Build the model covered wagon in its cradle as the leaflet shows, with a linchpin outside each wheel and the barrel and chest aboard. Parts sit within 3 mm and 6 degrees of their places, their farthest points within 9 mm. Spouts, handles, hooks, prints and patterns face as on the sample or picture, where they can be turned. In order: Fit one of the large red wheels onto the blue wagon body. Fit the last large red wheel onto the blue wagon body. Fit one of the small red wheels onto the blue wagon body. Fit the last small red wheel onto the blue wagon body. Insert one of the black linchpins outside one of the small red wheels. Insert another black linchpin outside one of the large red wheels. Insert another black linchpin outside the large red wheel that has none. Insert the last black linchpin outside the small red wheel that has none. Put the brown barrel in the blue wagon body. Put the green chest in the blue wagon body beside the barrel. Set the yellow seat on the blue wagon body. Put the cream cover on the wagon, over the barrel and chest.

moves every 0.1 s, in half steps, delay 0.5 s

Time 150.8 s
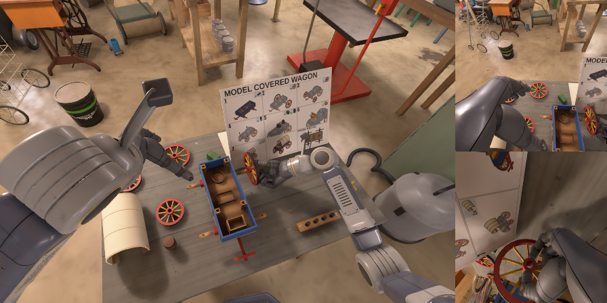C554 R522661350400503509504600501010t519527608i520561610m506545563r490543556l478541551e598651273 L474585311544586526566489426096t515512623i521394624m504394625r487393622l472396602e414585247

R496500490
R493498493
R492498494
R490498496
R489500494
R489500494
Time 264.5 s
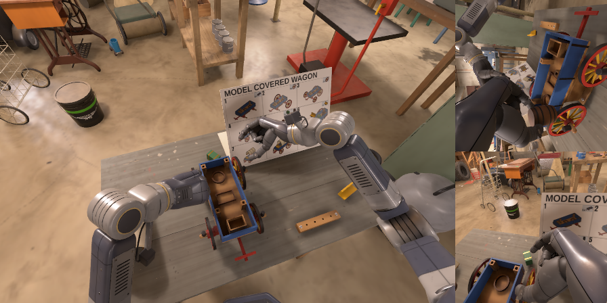C554 R516626348436574479470501595041t515508624i515585625m506544574r490540566l478539560e608631291 L483629322493577563401500489017t515477624i515435625m507455563r490458556l478458551e440643242

L507550510e510520482
L500530500
L497510497500500500500
hold
hold
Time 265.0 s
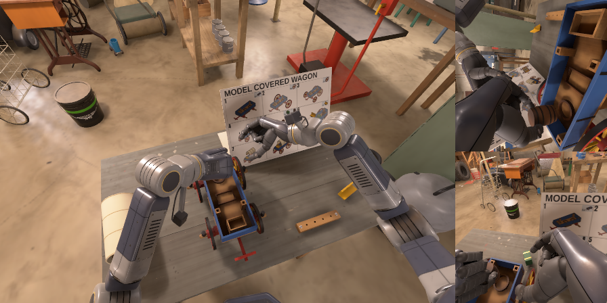C554 R516626348436574479470501595041t515508624i515585625m506544574r490540566l478539560e608631291 L496637337496577564400500493017t515477624i515435625m507455563r490458556l478458551e445642251

hold
L500502497
L501506496
L503510497
L501510499
L500510497
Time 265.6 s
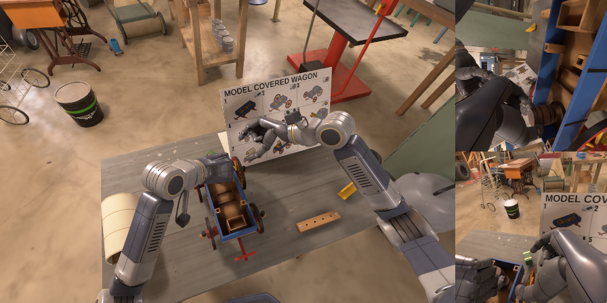C554 R516626348436574479470501595041t515508624i515585625m506544574r490540566l478539560e608631291 L496641338496577564400500494017t515477624i515435625m507455563r490458556l478458551e445643250

L500510497
L500510497
L500506497
hold
L500502500
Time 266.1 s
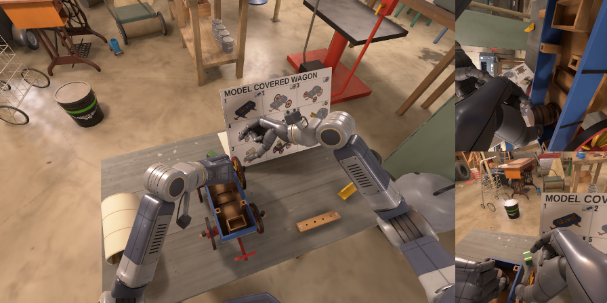C554 R516626348436574479470501595041t515508624i515585625m506544574r490540566l478539560e608631291 L496644337496577564400500494017t515477624i515435625m507455563r490458556l478458551e446645248

hold
L500498497
hold
L500500500
hold
hold
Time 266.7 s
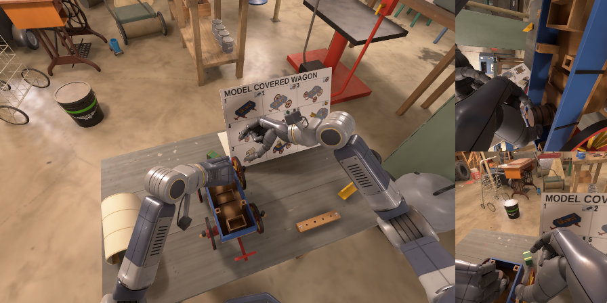C554 R516626348436574479470501595041t515508624i515585625m506544574r490540566l478539560e608631291 L496645337496577564400500494017t514477624i515435625m507455563r490458556l478458551e446645247

hold
Lt501488498i502510498r500499500
Lt500497500i500502500r500499500
Lt500501500i500499500r500501500
Lt500503500i500498500r500501500
Lt500504500i500497500
Lt500505500i500494500m500500501r500500501l500500501
Lt501503500i500493500m500501505r500500503l500501504
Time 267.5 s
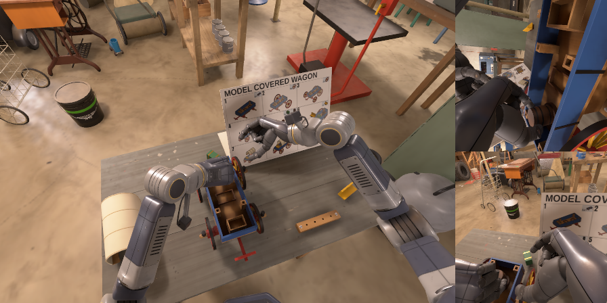C554 R516626348436574479470501595041t515508624i515585625m506544574r490540566l478539560e608631291 L496645337496577564400500494019t514478624i515434626m507455563r490458556l478458551e446645247

Lt501501500m500500506r500501503l500501503
Li500497500m500500506r500501506l501502505
Lm499500505r500501505l500500503
L500494497m499501505r500500504l500500503
L501478496r500500502
L503462497r500500502l501500501
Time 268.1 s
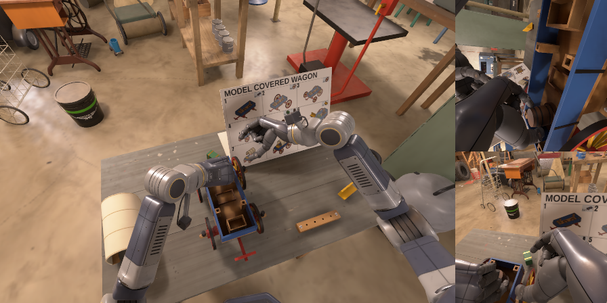C554 R516626348436574479470501595041t515508624i515585625m506544574r490540566l478539560e608631291 L496645338496577564400500494027t515483624i515426626m507456566r490459558l478459553e446645247

L501452499r500500502l501500501
L500454497
L500472497l500501501
hold
hold
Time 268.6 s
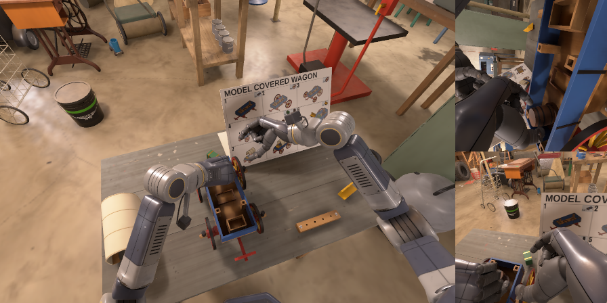C554 R516626348436574479470501595041t515508624i515585625m506544574r490540566l478539560e608631291 L496642337496577564400500494028t515483624i515424626m506456574r490460564l478460558e445643250

R525506494508492497500t500498500i500502500 L497504514494494497500t500501500i500499500
R549514490517486494500t500490500i500510500 L494508531489486494500t500506500i500494500
R559516489520482494500t500483500i500517499 L494500542483482492500
R559516489523478492500i500514499 L493490547477478489500
R555514490525476492500 L493490547476476487500
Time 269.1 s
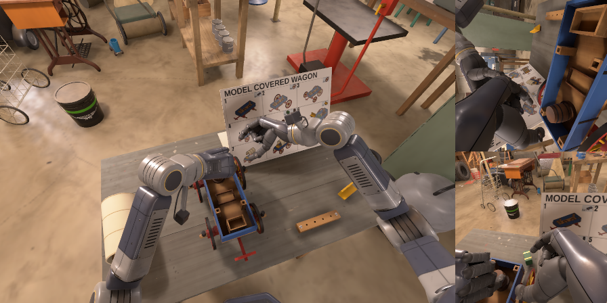C554 R516626348436574479470501595041t515508624i515585625m506544574r490540566l478539560e608631291 L496635337496577564400500494028t515483624i515424626m506457574r490460566l478461559e443640253

R551512489525476492500 L490496547476474487500
R551512489524476490500 L490510544477474489500
R549510490524476490500e525502480 L492524540477476489500
R549510490525476492500 L492532537477476489500
R550510487525476492500 L492534534479476487500
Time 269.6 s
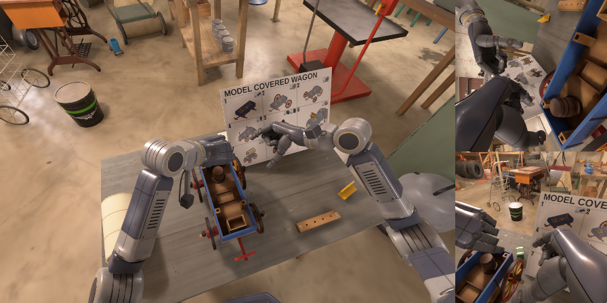C554 R530630346444581483455487588067t515492624i515603625m506544574r490540566l478539560e616636283 L494635347493586550403505478036t515488624i515418626m506456574r490460566l478461559e445633263

R550508487525476492500 L493538533479474487500
R549506490525476492500 L492538531476474487500
R551506489524476490500 L493538530476476487500
R551506489524476490500 L493540530477476489500
R551504489525476492500 L493540530479476490500
